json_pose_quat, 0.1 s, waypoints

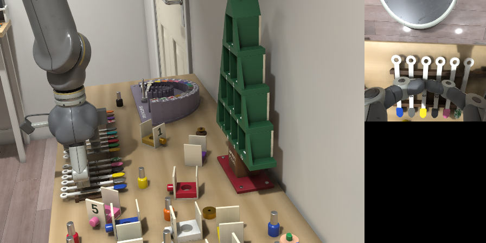R 396 -176 18, 0 1 -100, 53 85 1, 1, tips 0 -13 158, 30 124 157, 0 11 161, -30 121 160. Camera -6 -944 513, 61 68 -41, 72 -69 -6
{"arm": {"position": [0.396, -0.176, 0.018], "rotation": [0.001, 0.278, 0.961, 0.006], "gripper": 0.001, "thumb": [0.000, -0.013, 0.158], "index": [0.030, 0.124, 0.157], "middle": [0.000, 0.011, 0.161], "ring": [-0.030, 0.121, 0.160]}}

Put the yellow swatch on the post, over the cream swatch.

{"arm": {"position": [0.396, -0.176, 0.025], "gripper": 0.000, "thumb": [0.000, -0.013, 0.157], "index": [0.030, 0.123, 0.159], "middle": [0.000, 0.009, 0.160], "ring": [-0.030, 0.123, 0.158]}}
